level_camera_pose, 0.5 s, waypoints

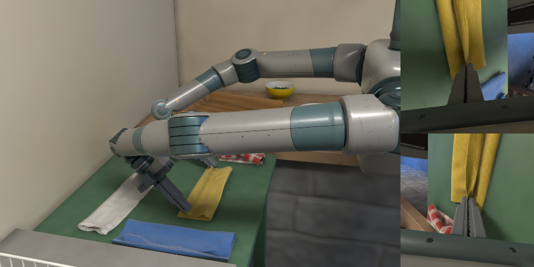R 14 669 1284, 65 74 -19, -71 67 21, 2. L -69 668 1014, 64 74 -18, 71 -67 -21, 2. Base. Camera 694, -2 39 92, 100 4 0
R503667571565574481429567521002 L483667503564574482571433479002 B500500500

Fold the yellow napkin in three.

R503667571565574482429567521017 L482667504564574481571433479017
